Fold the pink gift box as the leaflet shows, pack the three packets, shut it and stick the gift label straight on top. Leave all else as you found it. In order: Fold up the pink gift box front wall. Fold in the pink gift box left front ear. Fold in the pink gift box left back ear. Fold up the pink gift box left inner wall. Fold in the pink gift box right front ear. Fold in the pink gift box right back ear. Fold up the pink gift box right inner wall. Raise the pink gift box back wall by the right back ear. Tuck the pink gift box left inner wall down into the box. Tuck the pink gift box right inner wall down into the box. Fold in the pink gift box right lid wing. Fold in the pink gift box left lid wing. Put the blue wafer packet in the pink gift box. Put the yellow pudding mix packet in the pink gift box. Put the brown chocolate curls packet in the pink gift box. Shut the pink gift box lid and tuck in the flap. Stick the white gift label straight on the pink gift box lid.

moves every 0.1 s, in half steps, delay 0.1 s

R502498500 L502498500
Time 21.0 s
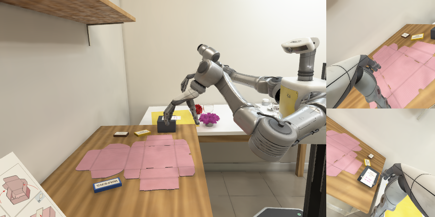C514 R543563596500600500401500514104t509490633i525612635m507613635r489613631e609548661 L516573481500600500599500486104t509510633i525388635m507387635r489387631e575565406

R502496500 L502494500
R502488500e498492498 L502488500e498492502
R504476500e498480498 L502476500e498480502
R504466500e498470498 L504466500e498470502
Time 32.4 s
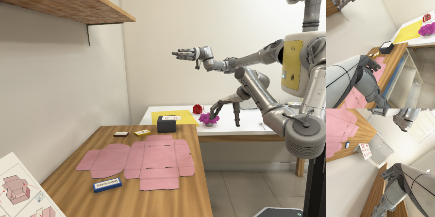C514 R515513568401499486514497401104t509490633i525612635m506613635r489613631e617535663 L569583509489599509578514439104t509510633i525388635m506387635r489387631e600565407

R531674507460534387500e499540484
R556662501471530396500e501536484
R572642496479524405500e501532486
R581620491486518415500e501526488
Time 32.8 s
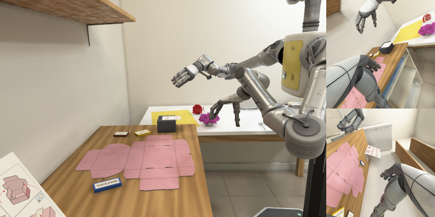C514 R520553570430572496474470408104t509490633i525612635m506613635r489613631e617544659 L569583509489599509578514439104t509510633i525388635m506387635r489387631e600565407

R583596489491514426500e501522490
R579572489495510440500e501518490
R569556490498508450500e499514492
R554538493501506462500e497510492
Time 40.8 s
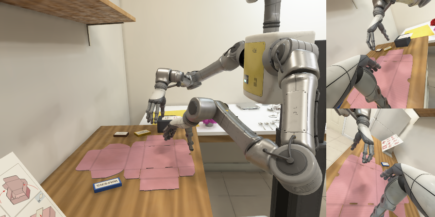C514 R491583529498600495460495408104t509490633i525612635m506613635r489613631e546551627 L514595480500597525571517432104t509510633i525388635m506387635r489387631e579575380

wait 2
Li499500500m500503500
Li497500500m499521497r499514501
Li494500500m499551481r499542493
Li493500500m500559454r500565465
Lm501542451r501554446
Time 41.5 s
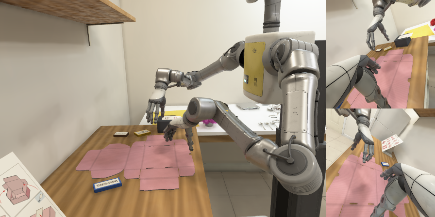C514 R491583529498600496460495408104t509490633i525612635m506613635r489613631e546551627 L514595480500597525571517432095t509510633i522388635m506411631r488404632e579575380

Li497500500m501516465r502527452
hold
Lm500500496r501501492
Rt500501500i500499500m500499500r500499500 Lt501497501i500502501r500499495
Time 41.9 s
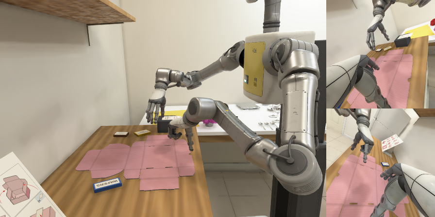C514 R491583529498600496460495408104t509490633i525612635m506613635r489613631e546551627 L514595480500597525571517432074t509510633i517388634m506453582r489457576e579575380

R499506492500498500500t500503501i500498501 L505504506r500499496
R496516480500494500500t500502500i500499500 L509510511i500504501
R494524474500492500500t500501500i500499500m500498500r500498500 L511514513t501496500i500503500
R492526473500490498500t500501500i500499500m500499500r500499500 L511514513t500493501i500505501m500500499r500500499
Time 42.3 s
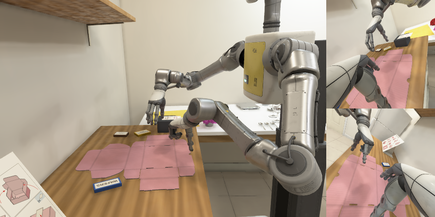C514 R490584527498600496462495408103t509492634i525611635m506612635r489612631e545552626 L515596481500597525571517432069t509508634i517392636m506453581r489456571e580577381

R494526472502490498500t500501500i500499500r500497500 L511512515t500501500i500495499r500501500
R494524472502492500500t500507501i500496501m500499500r500496500 L513512515502500500500t500500499i500496498r500501500
R494524472500492500500t500503500i500497500m500498500r500498500 L513514515t500498499i499498498r500500501
R494524472500492500500t500503500i500498500m500499500r500497500 L513514515t501497500i500505499
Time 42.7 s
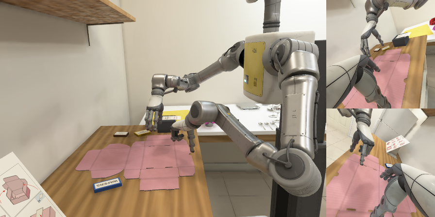C514 R488590521500600497468497405099t509494634i525609635m506611635r489609631e541554620 L517599484500597525571517432065t509505634i517396637m506453580r489457571e581580384

R492524473500490500500t500513501i500493501m500495500 L511514515t501496500i500504499
R494526472500490500500t500501500i500499500m500498500 L511514513500502498500t501495500i500503498
R494526472500492500500t500499500i500498500m500495500r500497500 L513514515t501493500i500499499
R492524473500492500500t499501500i500500499m500499500r500496500 L511514515502500500500t501496500i500502500
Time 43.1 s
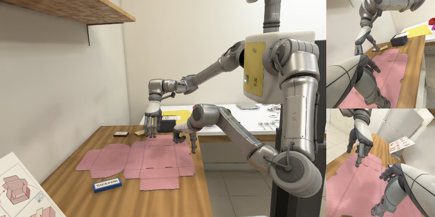C514 R486596515500600497475497403085t511504635i525603636m506607635r489606631e538557614 L519603487501597525571517432057t510500634i516402636m506453580r489457572e583583387

R494524474500492500500t500497499i500502499r500499500 L511514513t501496500i500504499
R494524474500492498500t500501499i500499499m500497500r500498500 L513514513t501496499
R494524472500492498500t499500500i500498500m500499500r500498500 L513514515i500504498
R492524473502490500500t500513501i500491501m500495500r500496500 L511514515t501495496i500505495
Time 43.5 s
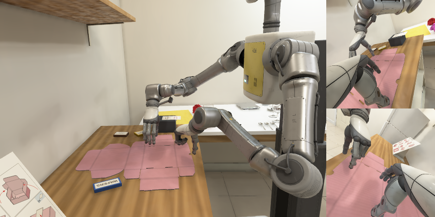C514 R484602509502600497481497402089t510500634i525604635m506605635r489604631e535558608 L521606490501597526571518432049t511494634i516406635m506453580r489457572e586586389

R494526472502490500500t500502500i500497500m500498500r500498500 L511514515502500498500t501495495i500505495
R494526474500492500500t500499499i500499500m500499500r500498500 L513514515t501495495i500504495
R496528478500494500500t500506500i500494500m500496500r500498500 L513514515t501496495i500504495
R494528480500494500500t500499500i500499500m500498500 L511514515t501496495i500505495
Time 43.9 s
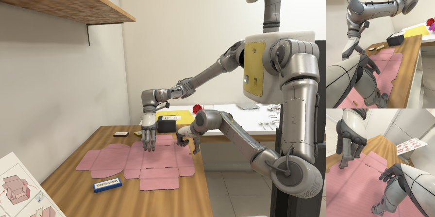C514 R482608503503600498488498401079t511505634i525599635m506602635r489601631e532560601 L523609493502596527571517432039t513487629i516412630m506453580r489457572e588588392

R497530484500494500500t500503500i500498500 L511512515t501496495i500505495
R497528490t499496499i500503500m500499500 L511512515t501496496i500505497
R500528496 L511514515t501494498i500504499
R502526500 L513516515502502500500t501493499i500505500
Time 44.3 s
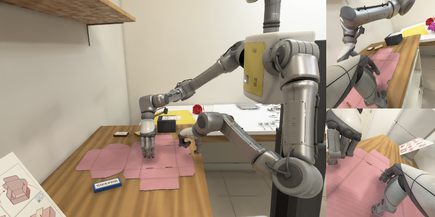C514 R481613500504600498491499400075t511506634i525596635m506599635r489599631e531562597 L525612496502596527571517432032t514483623i517418624m506453580r489457572e590591395

R504518502m500499500 L511510511t500497503i501505499r500500499
L504502504500500500500t499505502i500501500
Lt500503499i500501500
R502508502 Lt500499498
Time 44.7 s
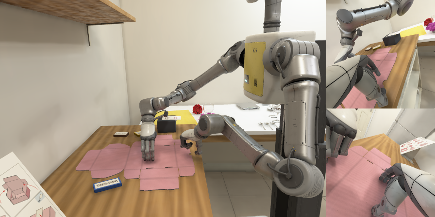C514 R481617500503600498491499400078t511504633i525598636m506598635r489599631e531563596 L527615498503596528571518432025t515478624i517423623m506453580r489457571e591592397

hold
Rt500501501 Lt501495500
Rm500500501 Lt501491498i502509497m500500499r500500499
Lt500499500i500500501
